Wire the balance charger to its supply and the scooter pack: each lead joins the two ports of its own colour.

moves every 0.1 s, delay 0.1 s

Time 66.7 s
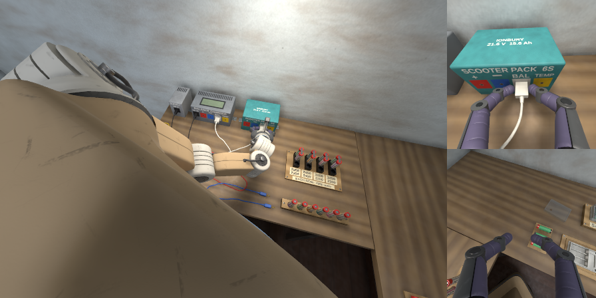C559 R639625230564577507511500401031t500476646i500524646e599584164 L544661373520557580597500476023t500520645i500480646e480604299 E549559

L498496499
L497485494
L495472486t500503500i500497500e489505497
L493459477t500504501e488505495
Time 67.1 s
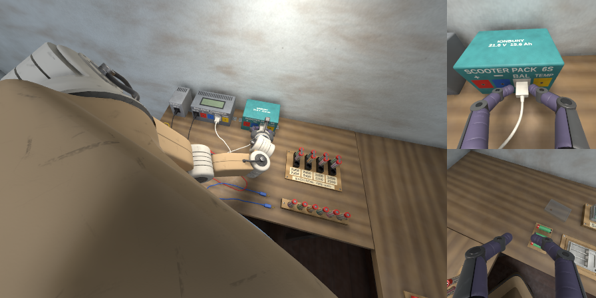C559 R639625230564577507511500401031t500476646i500524646e599584164 L543658372520557580597500476024t500520645i500480646e479604298 E549559

L492454473e493504489
L494468480e500501489
L496487492t500501500
hold
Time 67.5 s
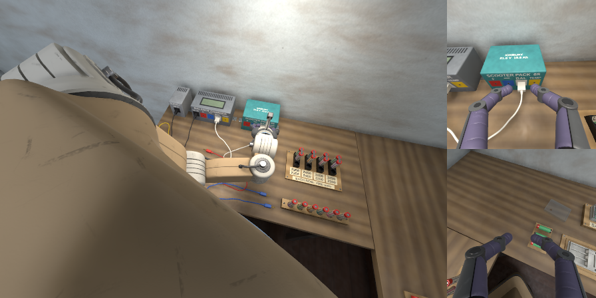C559 R639625230564577507511500401031t500476646i500524646e599584164 L541643362521557579597499475030t500524646i500477646e475606295 E549559

hold
L499499500500500500500 B500499500
B504495500
L499498499 B510486499
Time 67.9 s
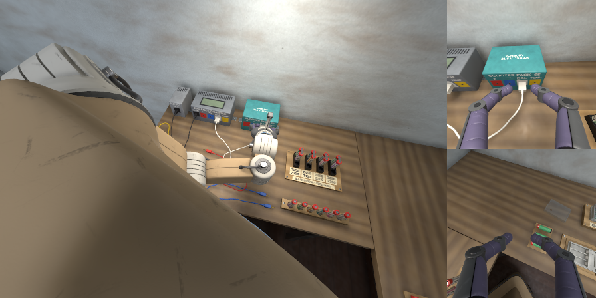C559 R639625230564577507511500401031t500476646i500524646e599584164 L541643362520557580597500476031t500524646i500477646e475606295 E549559

B517474498
B523464498
B529456498
B533450497
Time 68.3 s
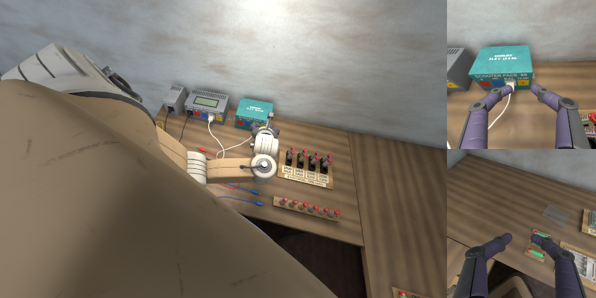C559 R639625230564577507511499401031t500476646i500524646e600584164 L542643362520557579597500476031t500524646i500477646e477606294 E549559

B536446496
B537445497
B536446497
B534448497
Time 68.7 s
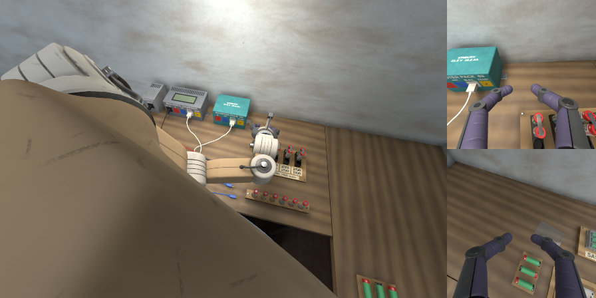C559 R639625230564577507511500401031t500476646i500524646e599584164 L541643362520557580597500476031t500524646i500477646e475606295 E549559

B530454497
B527461498
B520470498
B513480499
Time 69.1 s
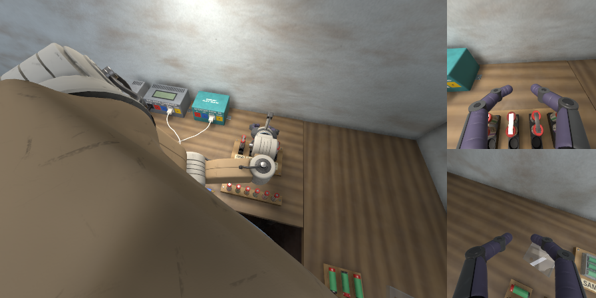C559 R638625230564577507511500401031t500476646i500524646e598583164 L540643362520557580597500476031t500524646i500477646e473606295 E549559

B506490499
hold
hold
hold
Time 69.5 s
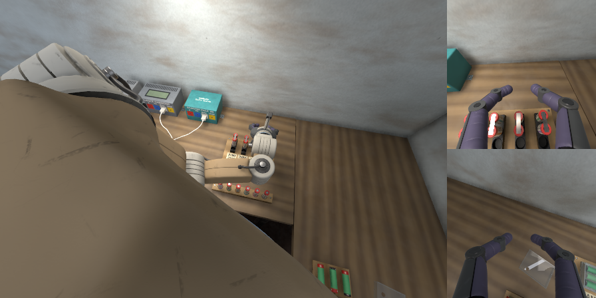C559 R638625230564577507511500401031t500476646i500524646e599583164 L540643362520557580597500476031t500524646i500477646e473606295 E549559

hold
hold
hold
hold
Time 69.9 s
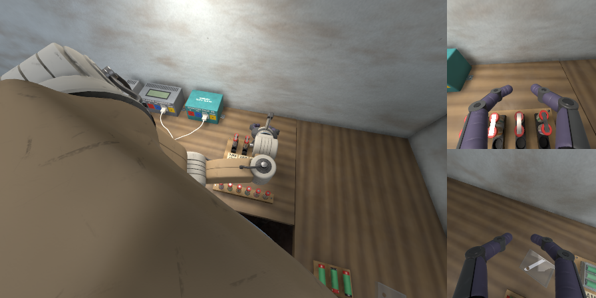C559 R639625230564577507511500401031t500476646i500524646e599584164 L541643362520557580597500476031t500524646i500477646e475606295 E549559

hold
E507498
E529490
E560480
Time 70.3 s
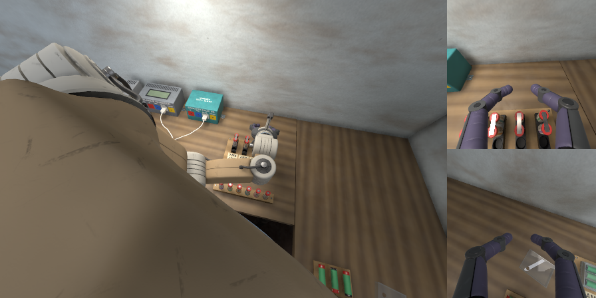C559 R639625230564577507511500401031t500476646i500524646e599584164 L541643362520557579597500475031t500524646i500477646e475606295 E549559

E585471
E592469
E577474
hold
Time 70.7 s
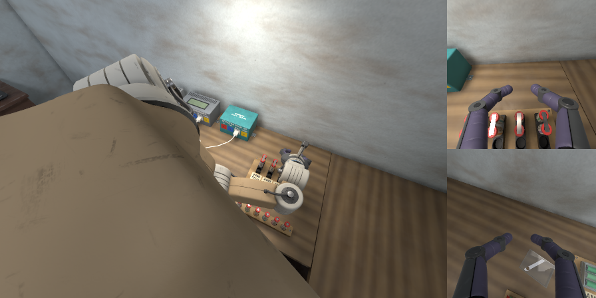C554 R632627188563577488482500402031t500476646i500524646e575586136 L577644343542557570586500448031t500524646i500477646e494608298 E565553

hold
hold
hold
hold
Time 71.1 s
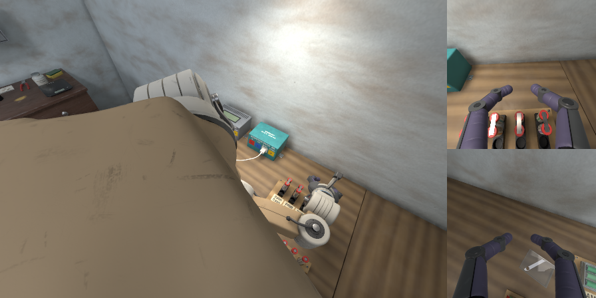C550 R623628166560577478466500406031t500476646i500524646e558587125 L594645328553557562576500435031t500524646i500477646e505609297 E575550

hold
hold
L494499504500499500500e497501497
L488499509500498500500e491503494
L478498517500496500500e482505492
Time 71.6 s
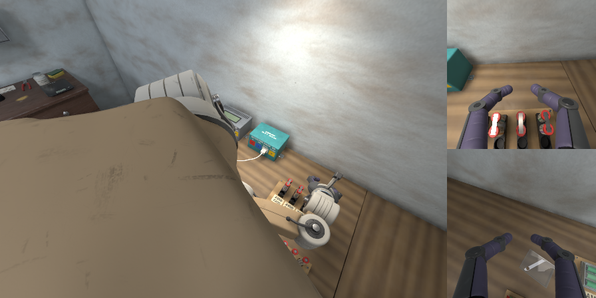C550 R622628166560577478465500406031t500476646i500524646e558587124 L594645328553557562576500435031t500524646i500477646e504609297 E575550

L468498525500495500500e475505493
L457499533500493500500e469506498
L452500538500491500500e467505498
L450500539500491500500e467504503
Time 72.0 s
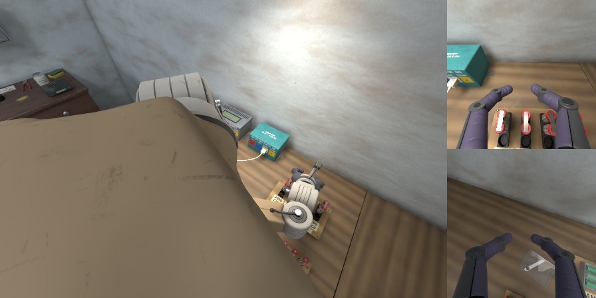C550 R622628166560577478465500406031t500476646i500524646e558586124 L579645340548558566581500442031t500524646i500477646e494611295 E575550

L448499540500491500500
L447499539500490500500
L446501538500488500500
L444502532500486500500e474497499
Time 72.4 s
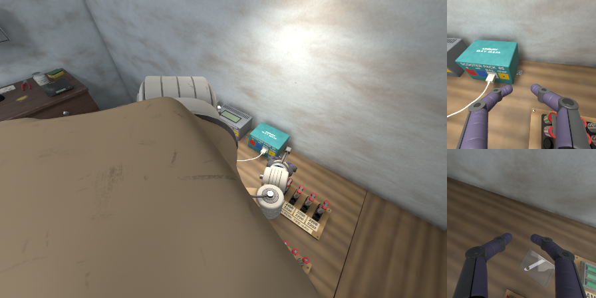C550 R623628166560577478465500406031t500476646i500524646e558587124 L557645356538558572588500453031t500524646i500477646e479612298 E575550

L440504526500483500500e478497486
L438506517500479500500e486496473
L439507511501477500500e495496467
L436508508500476500500e498495468
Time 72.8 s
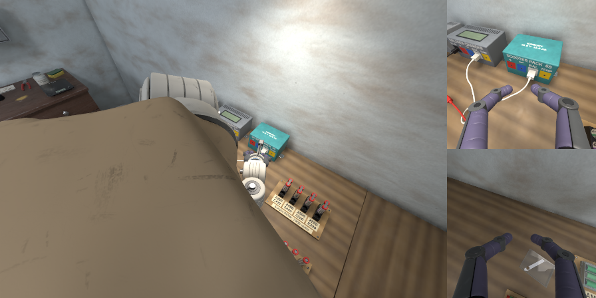C550 R623628166560577478465500406031t500476646i500524646e558587124 L532648366519558579597499477031t500524646i500477646e470611294 E575550

L437509506500476501500e499497479
L439509506500476501500
L438510507500476500500
L439509507500477500500e502499494
